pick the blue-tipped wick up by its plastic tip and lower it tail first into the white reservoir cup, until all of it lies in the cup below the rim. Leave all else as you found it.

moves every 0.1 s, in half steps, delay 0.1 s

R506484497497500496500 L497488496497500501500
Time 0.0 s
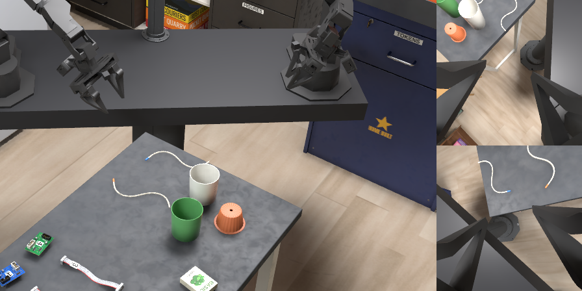C540 R454787621548586482449511414066 L564767630452586485506521598066

L485492494496498503500
L464500490496496503496
L432512482498494504500
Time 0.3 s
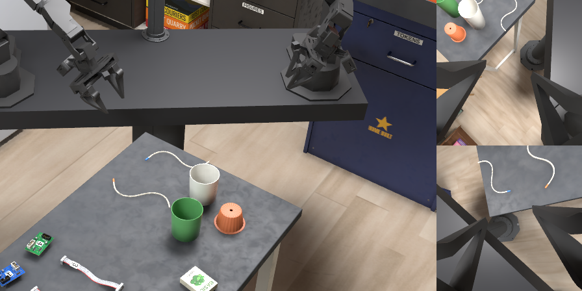C540 R454787621547586482449510414066 L563767630452586484505521598062

L400526476500492504497
R506484497 L381534473502490505500
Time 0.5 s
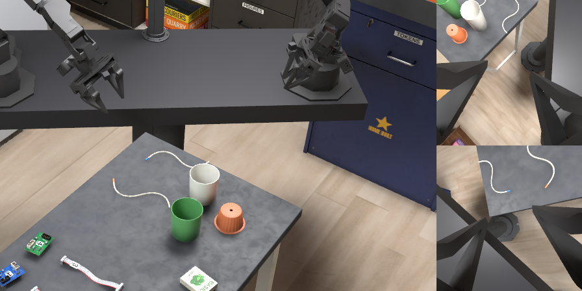C540 R454787621547586482449510414066 L560768629452586483503521598062

L372536472501488507497
L370534471499486506500
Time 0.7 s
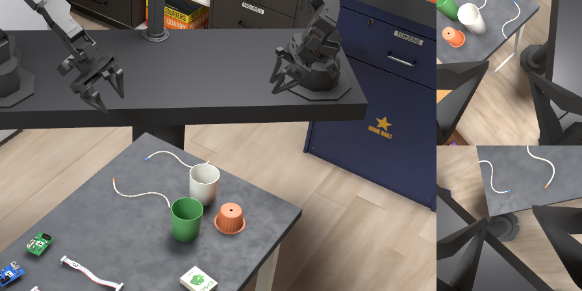C540 R454787621547586482449510414066 L551772627451586483500519598059

L369532469498486508496
L368534466498486508500
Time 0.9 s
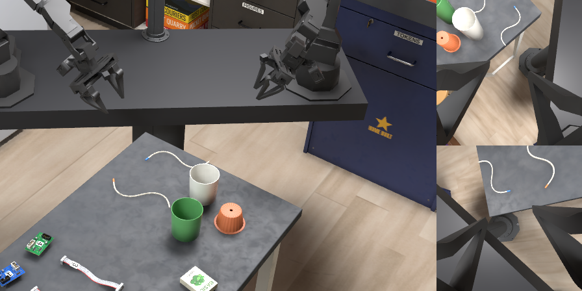C540 R454787621547586482449510414066 L542776626451586483496517598056

L371536465498486508496
L372536463498484508500
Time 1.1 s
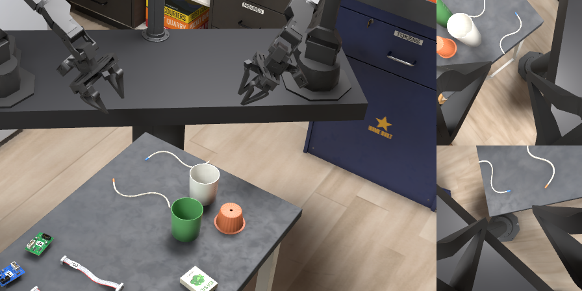C540 R454787621547586482449510414066 L529781624451585482490516598048

L371536465500484509496
L369538469499482511500
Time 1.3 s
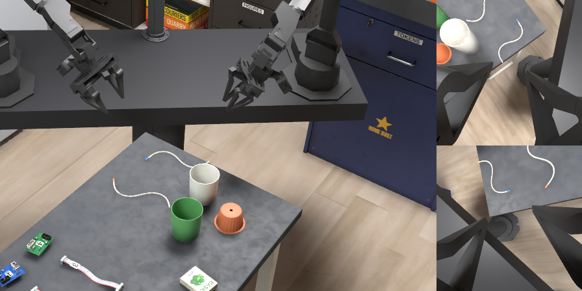C540 R454787621547586482449510414066 L520786621451585480485515598044

L371542470499482511495
L370546471499480511500
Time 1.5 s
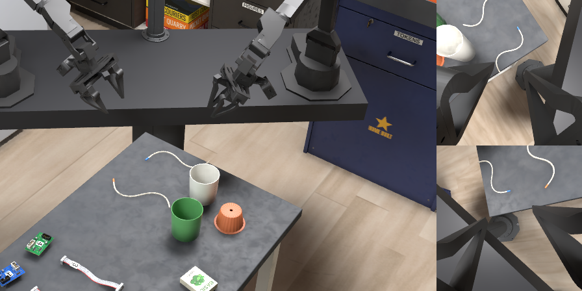C540 R454787621547586482449510414066 L511790620450584479480513597039

L372548472500480513495
L376552473501478514500
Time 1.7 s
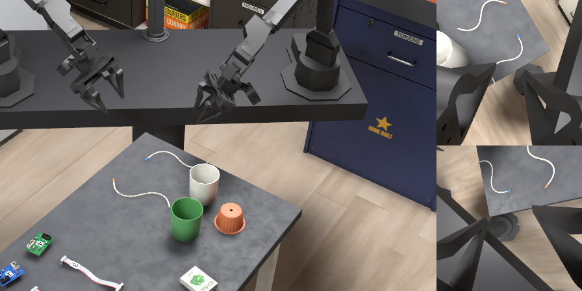C540 R454787621547586482449510414066 L503794618450584477475511596039

L380554474501476514500
L392554474501474514500
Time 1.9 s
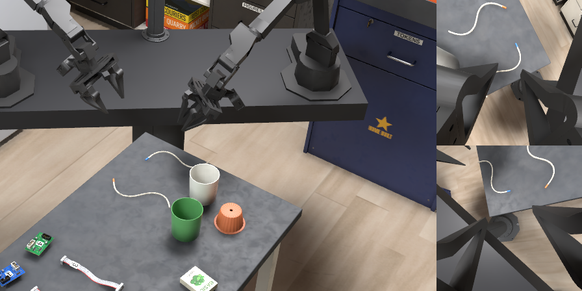C540 R454787621547586482449510414066 L494800617449583475469509595034

L404550476501476514500
L421540478500480513500
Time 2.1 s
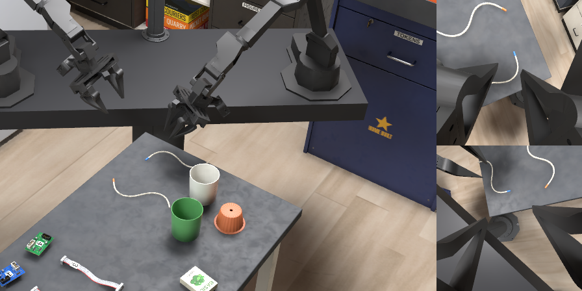C540 R454787621547586482449510414066 L486806615449582473461506592034

L440528481498482512500
L454514484497486510500
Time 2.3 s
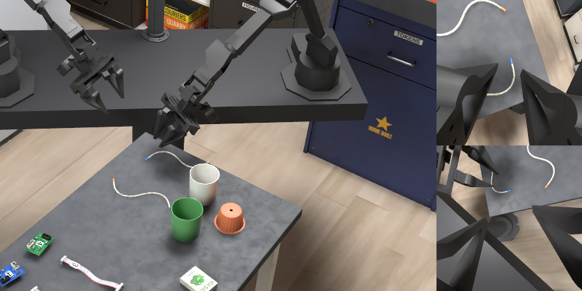C540 R454787621547586482449510414066 L480812614449581471455503589034

L465500488497492510500
L473490490496496507500
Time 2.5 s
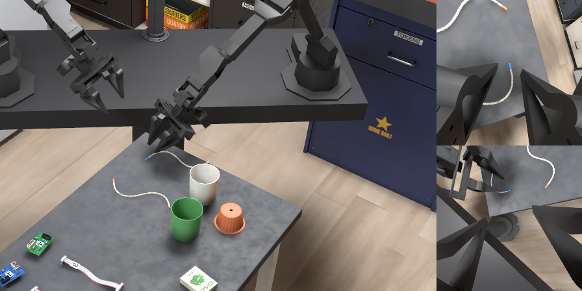C540 R454787621547586482449510414066 L477816614449581469451502587034

hold
hold
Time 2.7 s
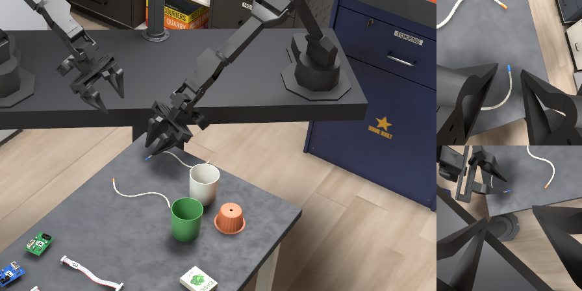C540 R454787621547586482449510414066 L476817613449580469449501586034

hold
L483476493496500507491
